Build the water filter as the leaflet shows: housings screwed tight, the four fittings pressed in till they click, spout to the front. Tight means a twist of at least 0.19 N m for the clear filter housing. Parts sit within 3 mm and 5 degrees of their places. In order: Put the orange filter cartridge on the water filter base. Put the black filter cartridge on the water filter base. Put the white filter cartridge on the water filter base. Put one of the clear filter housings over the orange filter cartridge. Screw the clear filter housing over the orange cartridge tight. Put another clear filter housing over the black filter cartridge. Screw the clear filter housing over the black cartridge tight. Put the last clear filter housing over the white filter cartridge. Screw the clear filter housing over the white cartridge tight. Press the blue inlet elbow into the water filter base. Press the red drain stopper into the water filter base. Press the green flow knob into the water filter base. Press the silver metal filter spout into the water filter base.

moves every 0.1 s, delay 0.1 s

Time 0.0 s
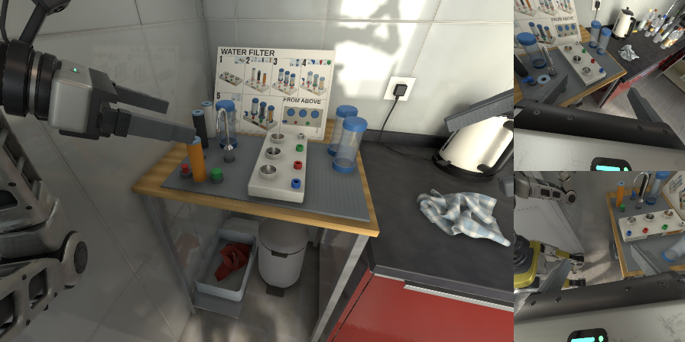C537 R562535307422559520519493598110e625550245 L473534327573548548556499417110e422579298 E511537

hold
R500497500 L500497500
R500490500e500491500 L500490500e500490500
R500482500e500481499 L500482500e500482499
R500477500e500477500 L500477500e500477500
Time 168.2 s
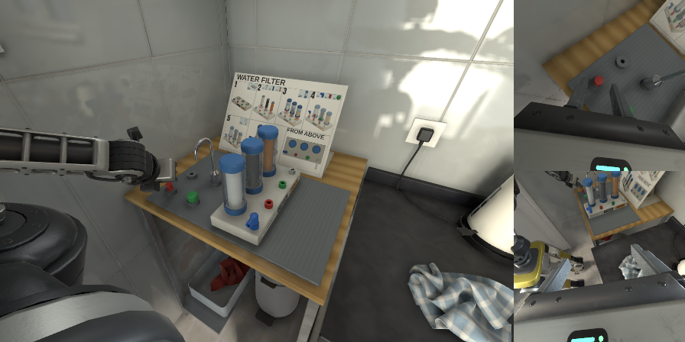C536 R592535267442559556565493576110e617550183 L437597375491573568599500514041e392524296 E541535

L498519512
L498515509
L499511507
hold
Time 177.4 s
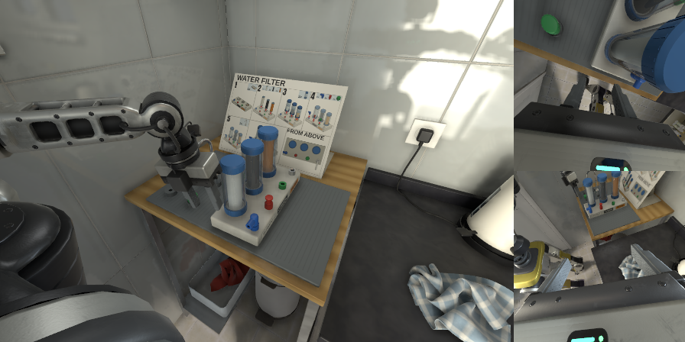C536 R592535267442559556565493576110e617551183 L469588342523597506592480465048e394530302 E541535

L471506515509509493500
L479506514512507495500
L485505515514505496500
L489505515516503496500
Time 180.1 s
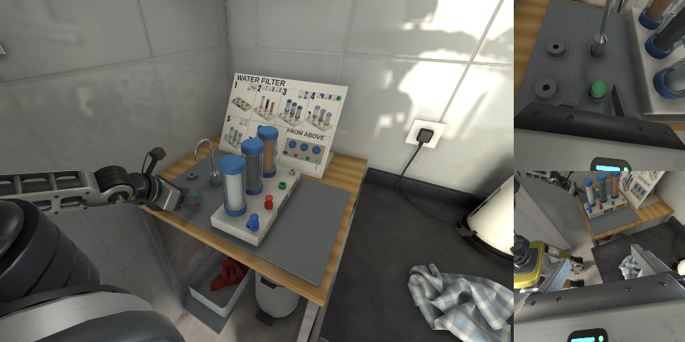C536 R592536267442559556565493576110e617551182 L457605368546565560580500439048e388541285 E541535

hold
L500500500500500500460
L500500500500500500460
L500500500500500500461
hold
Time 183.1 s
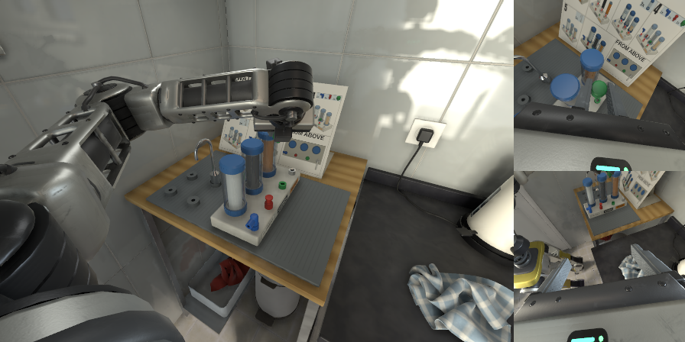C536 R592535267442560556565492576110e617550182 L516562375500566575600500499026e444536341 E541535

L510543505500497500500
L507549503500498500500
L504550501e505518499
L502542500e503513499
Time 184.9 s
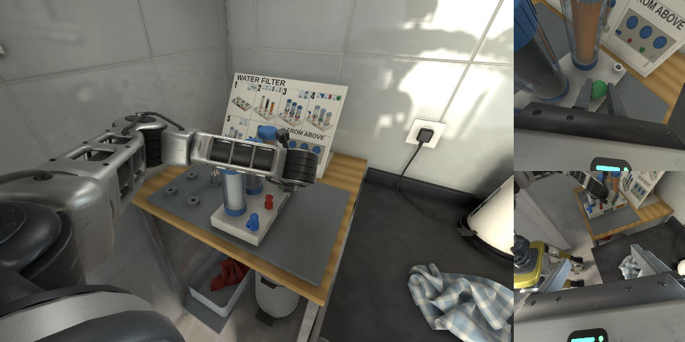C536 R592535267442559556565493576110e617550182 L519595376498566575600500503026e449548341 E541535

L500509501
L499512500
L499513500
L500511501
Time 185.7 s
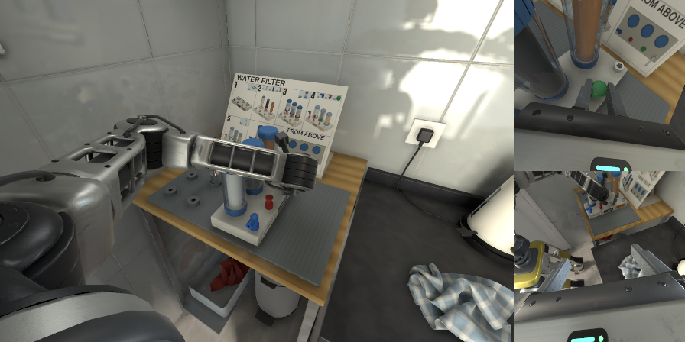C536 R592535267442560556565493576110e617550182 L519596376498565576600499503026e449549340 E541535

hold
hold
L500500500500500500500
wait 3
L500500500500500500520
hold
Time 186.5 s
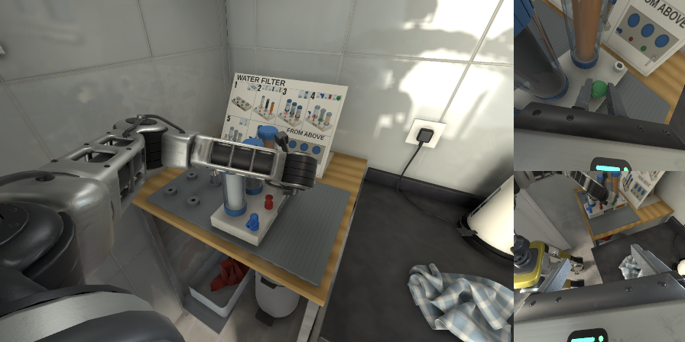C536 R592535267442559556565493576110e617550182 L519596376498566576600499503028e449549340 E541535

hold
hold
L500499500
L500489498500500501500
L500475496
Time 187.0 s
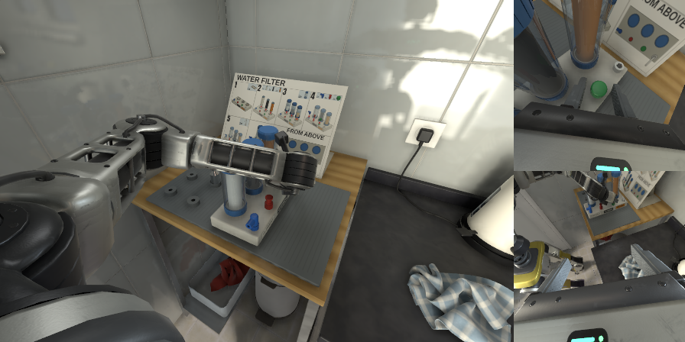C536 R592535267442559556565493576110e617550182 L519595376498566576600500503046e449548341 E541535

L500461495
L500452494500500500504
L500448493
L500448494
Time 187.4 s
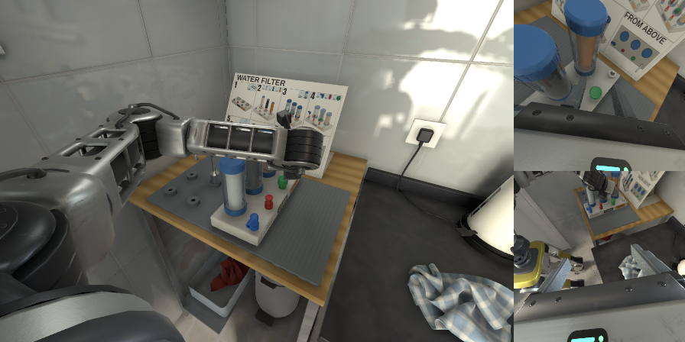C536 R592535267442559556565493576110e617550182 L519577374498565576600500503050e449542341 E541535

L497454495
L493462497500501500500e495482500
L485472502499504500500
L477481506499506500500
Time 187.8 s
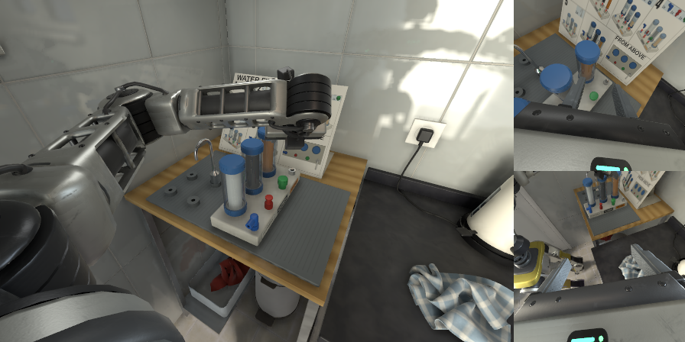C536 R592536267442559556565493576110e616550182 L517559372499566576600500501050e445535341 E541535

L467489510499508500500
L459493513499510500500
L454497516499511500500
L453499517498513501500
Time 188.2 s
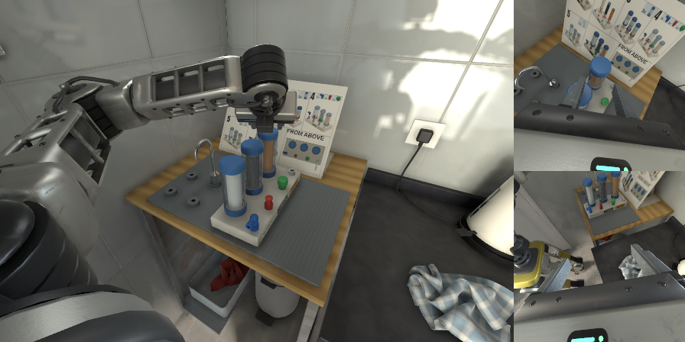C536 R592536267442559556565493576110e616550182 L502555377509567574599500488050e423534333 E541535

L456501517498514502500
L459503518499515502500
L464506519500516503500
L467508519500517504500e475501473
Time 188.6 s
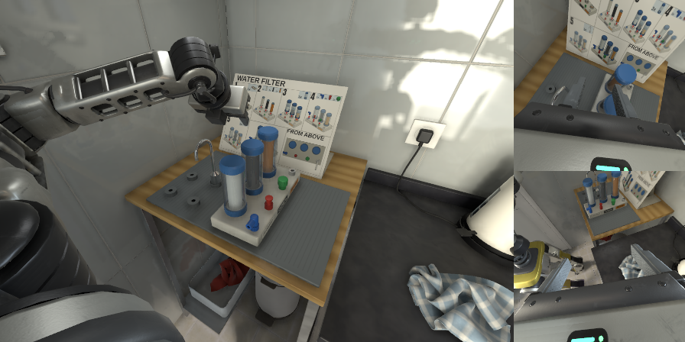C536 R592536267442559556565493576110e617550182 L483555385522569569594502467050e405534318 E541535

L472511518500517505500e483502480
L475512518501517506500e489502486
L477512518501518506500
L477513517500518506500
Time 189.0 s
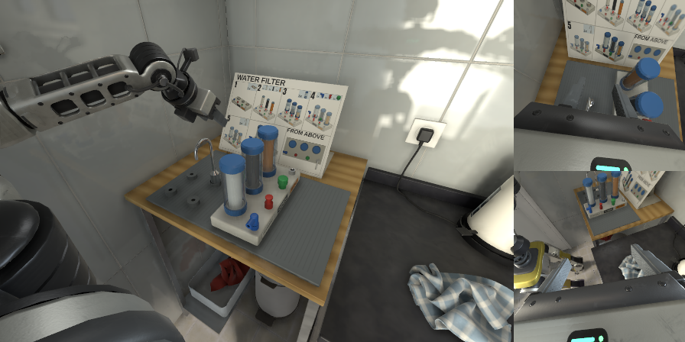C536 R592535267442559556565492576110e617550183 L471560392534571562583509444050e399534311 E541535

L478513517500517506500
L479514516501517506500
L481515513501517505500
L483516510500517504500
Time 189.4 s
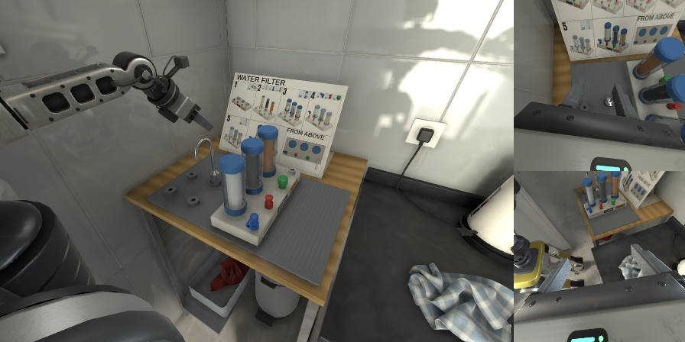C536 R592535267442559556565492576110e617550182 L462565399543574552565515425050e399534311 E541535

L487517506499516502500
L492519502499515500500
L495520497499514498500
L498522492498514497500
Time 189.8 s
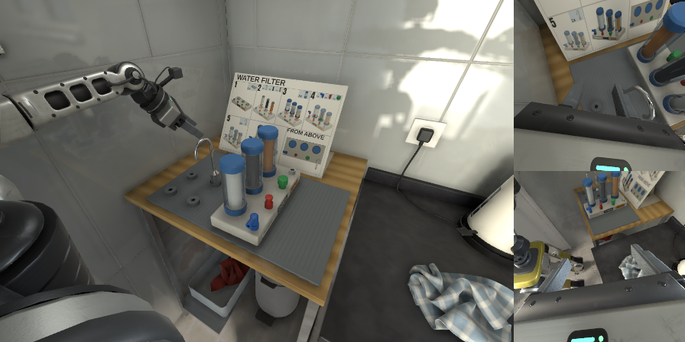C536 R592535267442559556565493576110e617550182 L457573401553575540545515412050e401534313 E541535

L503524487497513495500
L507526482496513493500
L509528478496513492500
L510530476496513492500
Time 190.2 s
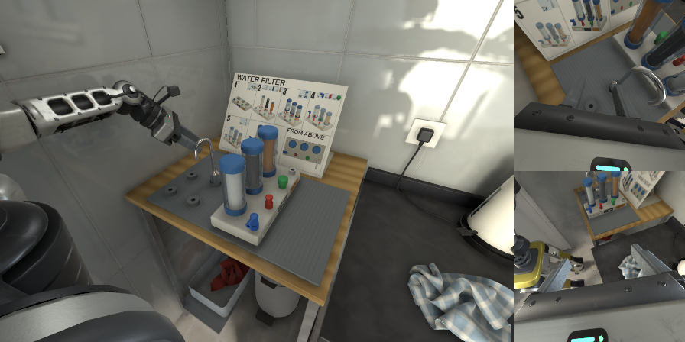C536 R592535267442559556565493576110e617550182 L458584395566572524528507404050e401535313 E541535

L509526480496511493500
L506520486497508495500
L503512492498504497500
hold
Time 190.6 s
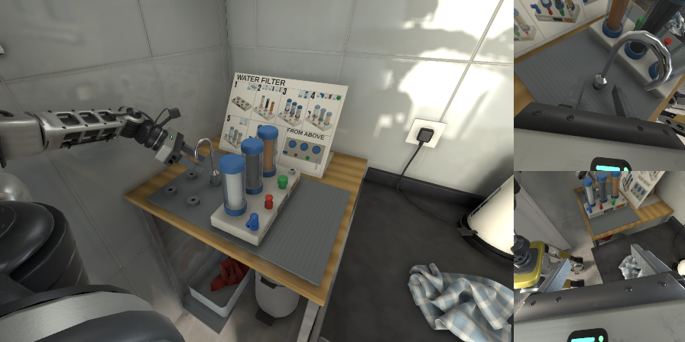C536 R592535267442559556565493576110e617550182 L462594387575566511514500401050e403536315 E541535

hold
hold
hold
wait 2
L507507501
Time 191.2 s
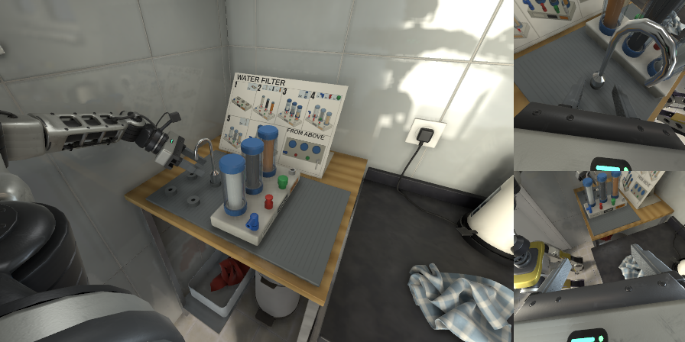C536 R592535267442559556565493576110e617550183 L462595387575566510514500401050e403536315 E541535

L513514502
L516517503
L515517503
L513513502
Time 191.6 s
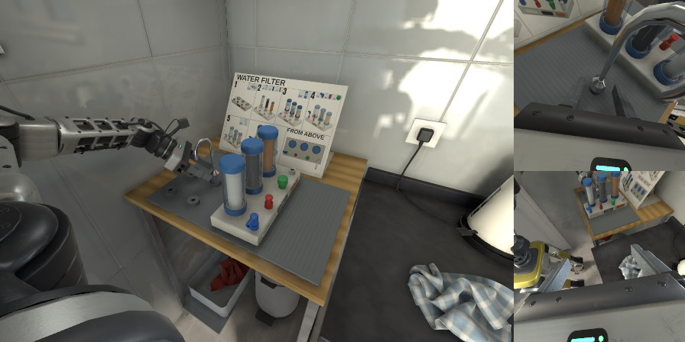C536 R592535267442559556565493576110e617550182 L468601388575566510514500401050e406537319 E541535

L509509501
L504505500
L501502500
hold
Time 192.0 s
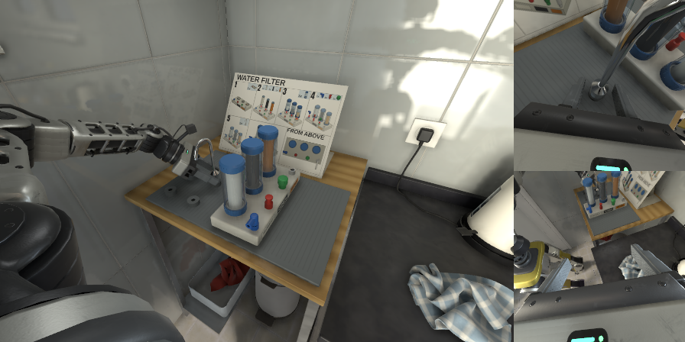C536 R592535267442559556565493576110e617550183 L470604389575566510514500401050e407538321 E541535

L500500500500500500460
L500500500500500500460
L500500500500500500468
hold
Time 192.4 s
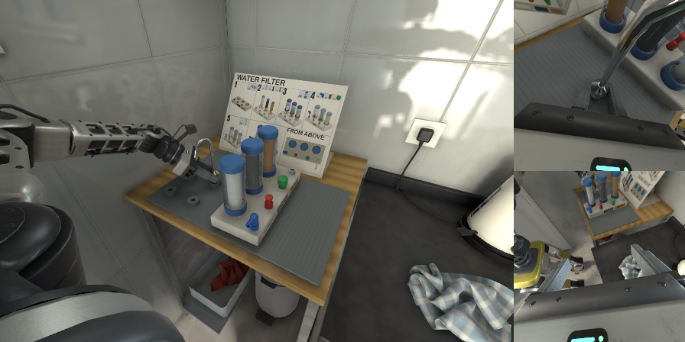C536 R592535267442559556565493576110e617550183 L470604389575566510514500401027e407538321 E541535

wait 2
L500486500
L500471500
L501457500
L502449500500499500500
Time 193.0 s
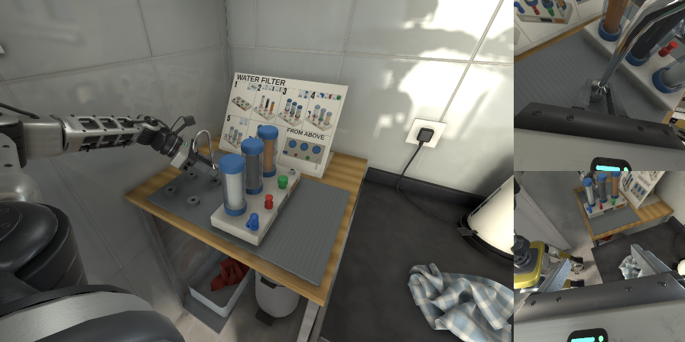C536 R592535267442559556565493576110e617550182 L471590389575566511514500401027e405536318 E541535

L504446500500497500500
L505446501500496500500
L508450501500494500500
L511455501500492499500
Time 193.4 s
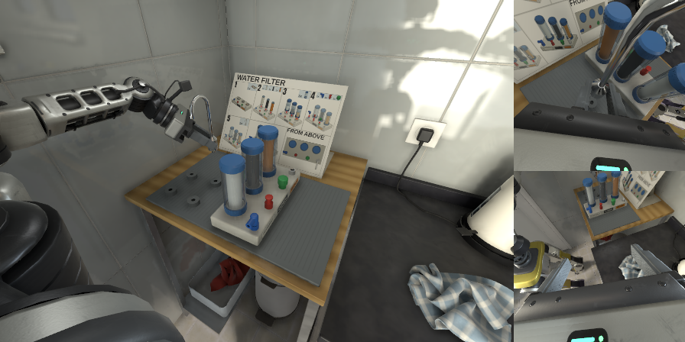C536 R592535267442559556565493576110e617550182 L473570389573566516521500402027e402535315 E541535

L514464501500491499500
L515473502500490500500
L516481502500489500500
L516488502500488499500
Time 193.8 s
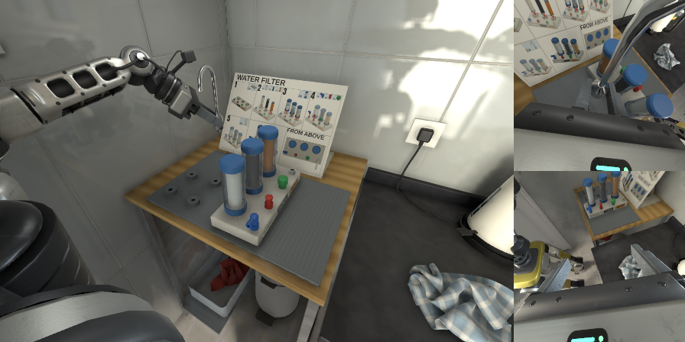C536 R592535267442559556565493576110e617550182 L479557390570566527535500406027e402534315 E541535

L519493503500486499500
L522496503500483500500
L524497503500482500500
L524497503500482500500
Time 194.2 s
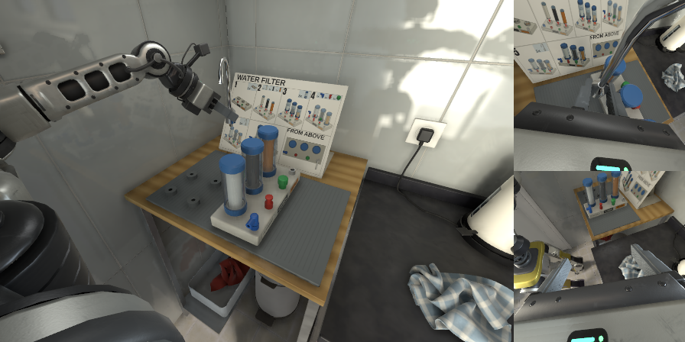C536 R592535267442559556565493576110e617550183 L488555391562566543556500417027e404534317 E541535

L524497503500481500500
L524497502500481499500
Re500501500 L523497502500481499500e520497518
L523497502500481500500e524496520
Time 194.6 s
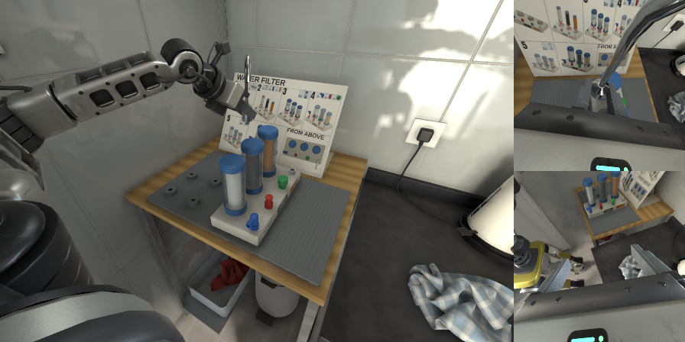C536 R592535267442559556565493576110e617550183 L498554392548566558577500436027e411534324 E541535

L523496503500481500500e528495521
L523498502500481500500
L522496502500481499500
L522497501500481499500
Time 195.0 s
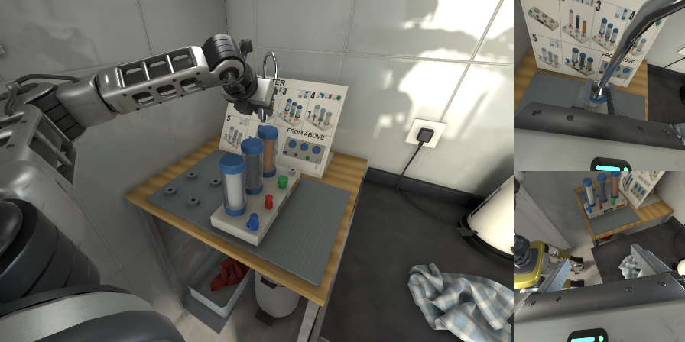C536 R592535267442560556565493576110e617551183 L508553393530566569592500460027e424532333 E541535

L523497501500481500500
L523498501500481500500
L521499500500483500500
L518501500500485500500
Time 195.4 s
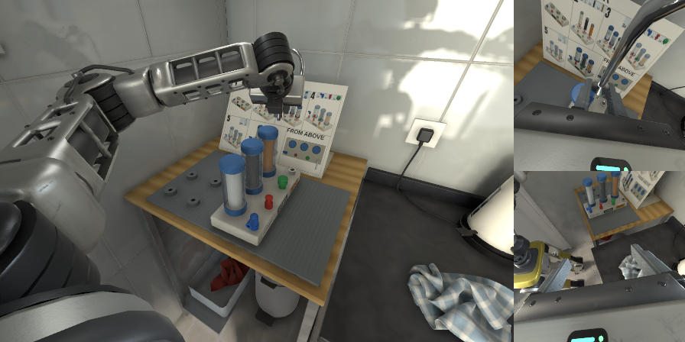C536 R592535267442560556565493576110e617551183 L518552393510566575599500486027e442530340 E541535

L515506500500487500500
L514512500500488500500
L513521500500489500500
L512530499500490500500
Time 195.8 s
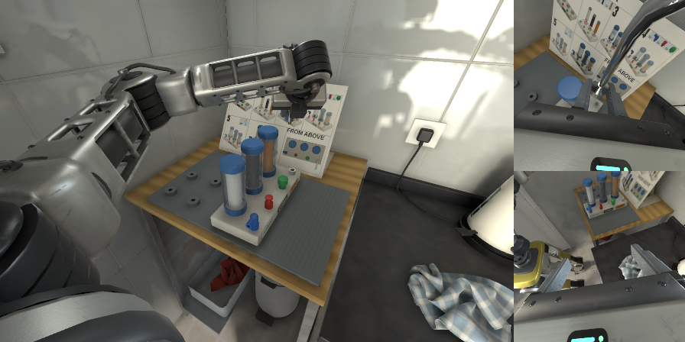C536 R592535267442560556565492576110e617551183 L524557393496566575600500505027e455531342 E541535

L510540499500492500500
L508547500500494500500e514517500
L505551500500496500500e510518499
L503551500500498500500e508518499
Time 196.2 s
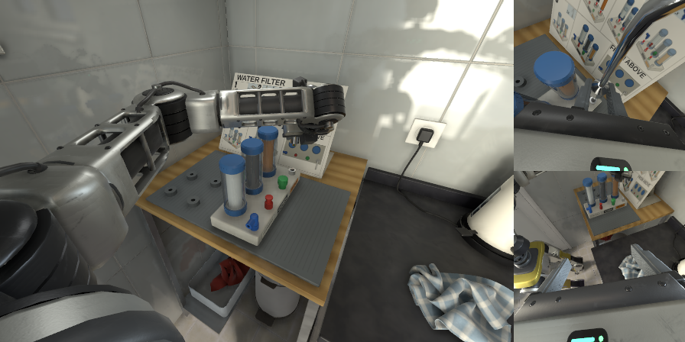C536 R592536267442559556565492576110e616551182 L528581393488566575599500516027e462540342 E541535

L501541499
L500528500
L500513500
L500505499
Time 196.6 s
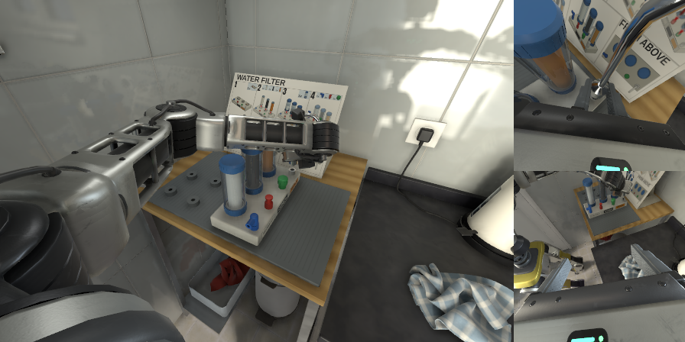C536 R592535267442560556565493576110e617551183 L528590393488566575599500516027e464544342 E541535

hold
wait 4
L500503500501499500500
L500508501501498500500
L500510501
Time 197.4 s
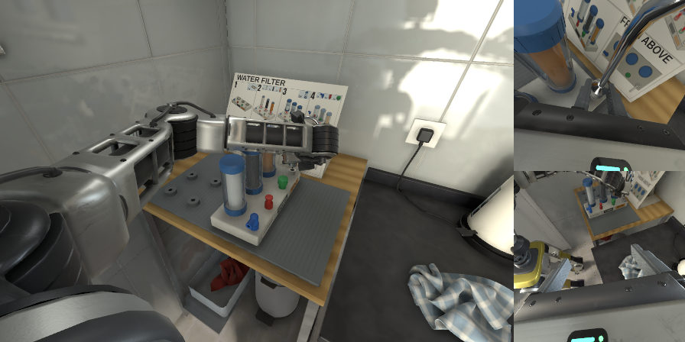C536 R592535267442559556565493576110e617551183 L528591393488565575599500517027e464545342 E541535

L500510500
L500509500
L500510501
L500509500
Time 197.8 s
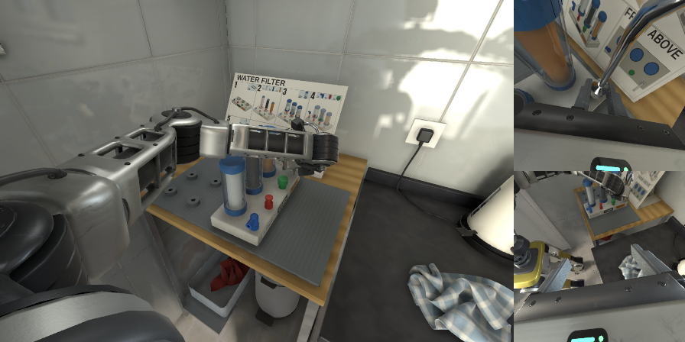C536 R592535267442559556565492576110e617551183 L528595394487565575598500518027e465546342 E541535

L500512500
L500513500
L500512501
L500505500
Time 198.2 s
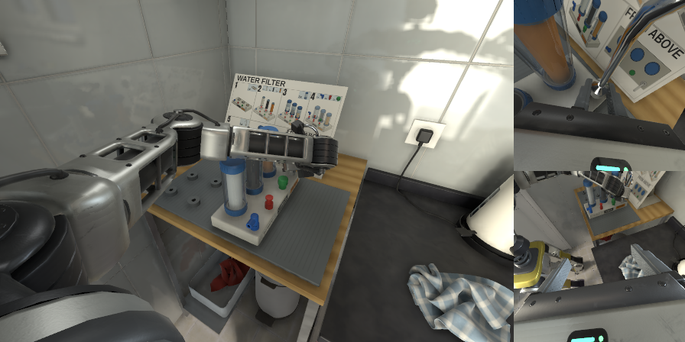C536 R592535267442559556565492576110e617551183 L528595394487564576598499518027e465547342 E541535

L501499500
L501498500
hold
hold
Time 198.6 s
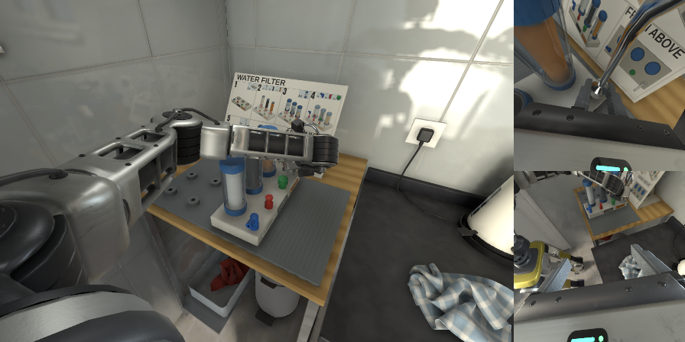C536 R592535267442559556565493576110e617551183 L528595393487565575598500518027e465547342 E541535

L500500500500500500500
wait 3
L500500500500500500521
hold
hold
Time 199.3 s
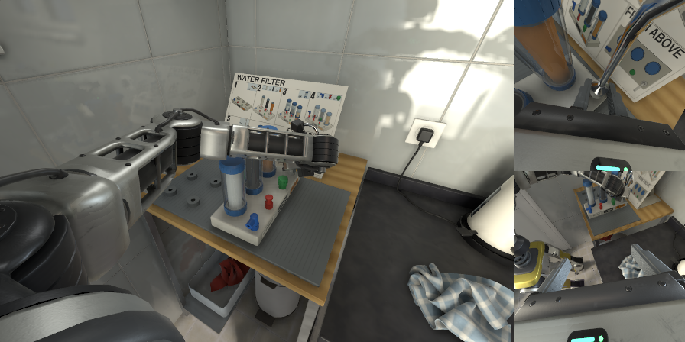C536 R592535267442559556565493576110e617551183 L528595393487565575598500518048e465547342 E541535

hold
L500499499
L501492492
L502483484
L501475473
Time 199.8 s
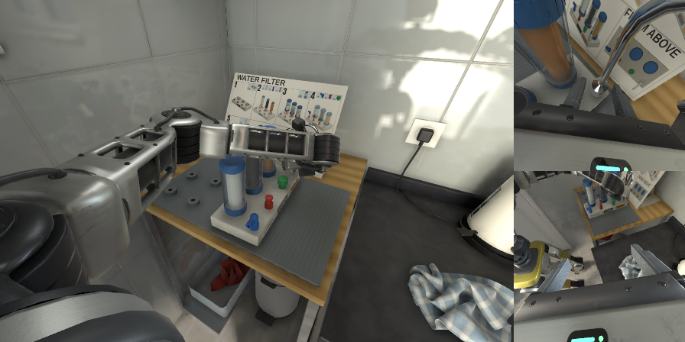C536 R592535267442559556565493576110e617551183 L528591390487564575598500518048e465545342 E541535

L498470465
L496469461e496480502
L496470461499500500522e500470502
L496476468e501470500
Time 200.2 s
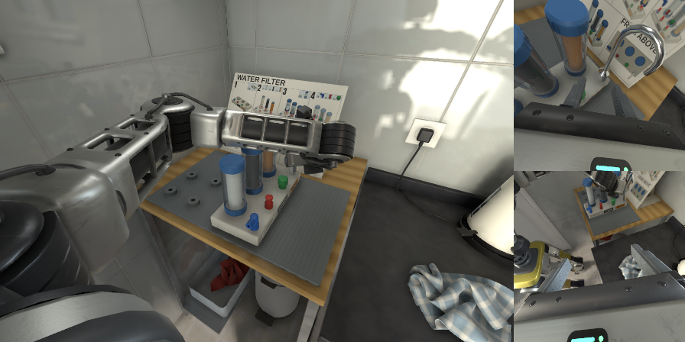C536 R592535267442559556565493576110e617551183 L527577372487565575599499517070e463537343 E541535

L496483477e503476499
L497492487e503487499
L499497496500499500500
hold
